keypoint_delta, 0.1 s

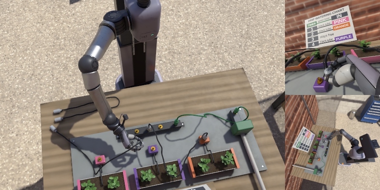R -14 1331 384, 89 45 -6, -6 0 -100, 16, tips 12 24 105, 19 52 105, 5 52 106, -8 36 47. Base. Camera 2263, 0 90 44, 100 0 0

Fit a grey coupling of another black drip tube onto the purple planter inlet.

R506499499498502484500502515t503526489i499487495m499488494r500500500 B500500500
